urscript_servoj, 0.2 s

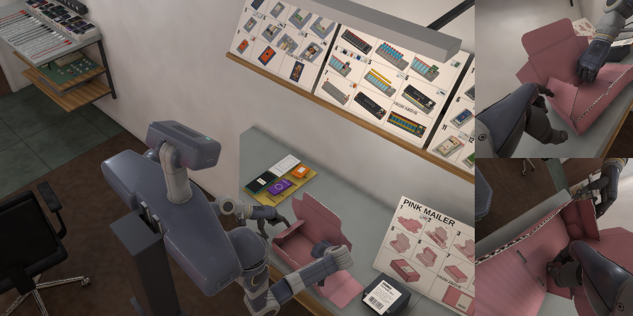R joints -7 16 19 80 34 -86 -119, 497 -153 23, 45 -1 -89, -13 99 -7, 0, tips 26 52 119, 18 58 125, 5 49 121, -12 55 122, -22 55 108. L joints -27 -13 14 107 34 -41 -18, 425 47 76, 20 -39 -90, -88 32 -34, 52, tips 15 -4 125, 20 -99 125, 7 -43 75, -10 -40 66, -21 -39 60. Torso joints 696. Base. Camera -368 -810 1545, 44 59 -68, 78 -63 -5
servoj([-0.1197, 0.2826, 0.3402, 1.4027, 0.5985, -1.5009, -2.0828]) # right
rq_move(255) # right
set_thumb([0.026, 0.052, 0.119]) # right
set_index([0.018, 0.058, 0.125]) # right
set_middle([0.005, 0.049, 0.121]) # right
set_ring([-0.012, 0.055, 0.122]) # right
set_little([-0.022, 0.055, 0.108]) # right
servoj([-0.4661, -0.2273, 0.2523, 1.8629, 0.5898, -0.7232, -0.3070]) # left
rq_move(117) # left
set_thumb([0.015, -0.004, 0.125]) # left
set_index([0.020, -0.099, 0.125]) # left
set_middle([0.007, -0.043, 0.075]) # left
set_ring([-0.010, -0.040, 0.066]) # left
set_little([-0.021, -0.039, 0.060]) # left
set_torso([0.696])
set_base([0.000, 0.000, 0.0000])

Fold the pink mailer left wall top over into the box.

servoj([-0.1214, 0.2856, 0.3380, 1.3593, 0.5912, -1.4820, -2.0931]) # right
set_thumb([0.022, 0.077, 0.101]) # right
set_index([0.019, 0.035, 0.114]) # right
set_middle([0.005, 0.049, 0.120]) # right
set_little([-0.026, 0.056, 0.109]) # right
servoj([-0.4409, -0.2749, 0.1464, 1.9013, 0.4010, -0.6306, -0.0999]) # left
rq_move(109) # left
set_thumb([0.015, -0.001, 0.125]) # left
set_index([0.016, -0.097, 0.125]) # left
set_torso([0.695])
set_base([0.000, 0.000, 0.0005])
